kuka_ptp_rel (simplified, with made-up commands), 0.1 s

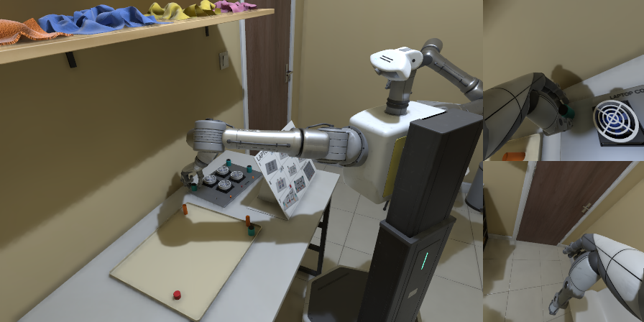R joints -14 85 52 128 90 -91 31, 427 -522 362, 0 0 -100, 100 0 0, 104, tips 9 -10 133, 25 112 135, 7 113 135, -11 113 131. L joints 73 83 -97 87 -120 52 -93, 614 556 40, 0 -1 -100, -66 -75 1, 30, tips 15 -27 134, 26 -73 135, 7 -73 135, -11 -45 62. Torso joints 662. Base. Camera -539 856 819, 78 -38 -49, -46 -89 -5

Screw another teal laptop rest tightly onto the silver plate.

L: PTP_REL {A1 0.21, A2 -2.45, A3 0.65, A4 -2.59, A5 1.80, A6 6.67, A7 7.17}
L: GRIP(31.3)
L: SET_ring({ring_x 0.0, ring_y 0.0, ring_z 1.3})
